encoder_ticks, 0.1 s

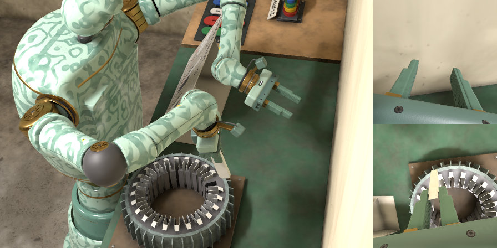R joints 122 31 -109 110 -100 79 -139, 457 -77 265, 15 17 -97, 24 -96 -13, 14. L joints 115 38 -124 120 34 -78 126, 594 148 275, 94 -9 -32, -14 -98 -13, 50. Torso joints 343. Base. Camera 824 -1024 1448, -30 63 -72, 93 37 -6
3435,2401,813,3305,913,2943,462,14,3351,2477,639,3416,2430,1155,3480,50,343,0,0,2048

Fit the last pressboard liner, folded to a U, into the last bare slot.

3431,2396,803,3349,884,2918,420,12,3364,2560,643,3453,2485,1151,3444,50,342,0,0,2048
